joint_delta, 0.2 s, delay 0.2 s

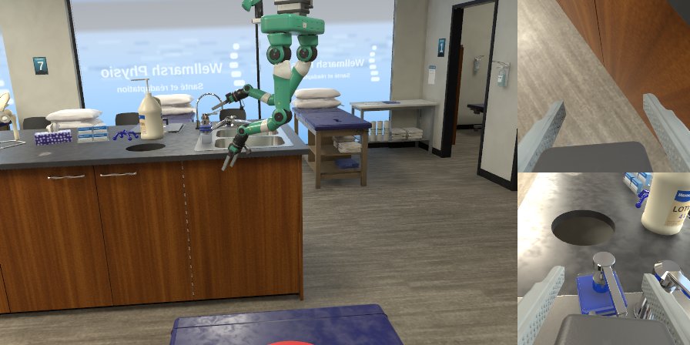R joints -1 24 87 25 -51 -26, 589 -111 486, 84 34 -43, 38 -93 -1, 80. L joints 0 -8 86 0 -49 0, 329 199 199, 48 0 -88, 0 -100 0, 80. Torso joints 588. Base. Camera -869 2184 793, 44 -86 -27, -90 -44 -4

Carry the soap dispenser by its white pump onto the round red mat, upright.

R479652196505586455500 B500500500
